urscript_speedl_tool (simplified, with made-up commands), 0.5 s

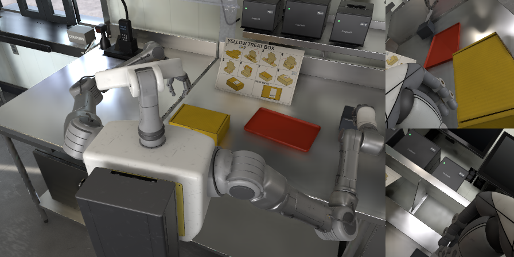R 669 825 1110, 22 63 74, 17 -78 61, 0, tips 17 43 134, 24 57 135, 6 59 135, -11 54 131. L -77 829 1308, 0 100 0, -99 0 12, 30, tips 15 -28 134, 25 -74 135, 6 -73 135, -11 -75 131. Base. Camera 973, -1 62 78, 100 1 0

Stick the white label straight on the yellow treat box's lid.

right: speedl(in_tool([0.001, 0.026, -0.034, 0.00, 0.00, 0.00]), a=5)
right: rq_move(255)
right: set_thumb([0.000, 0.002, 0.000])
right: set_index([0.000, -0.002, -0.001])
right: set_middle([0.000, -0.001, -0.002])
right: set_ring([0.000, 0.000, 0.000])
left: speedl(in_tool([-0.001, 0.000, 0.000, 0.00, 0.00, 0.00]), a=5)
left: rq_move(183)
left: set_thumb([0.000, 0.000, 0.000])
left: set_index([0.000, 0.000, 0.000])
left: set_middle([0.000, 0.000, 0.000])
left: set_ring([0.000, 0.000, 0.000])
set_base([0.000, 0.000, 0.000])
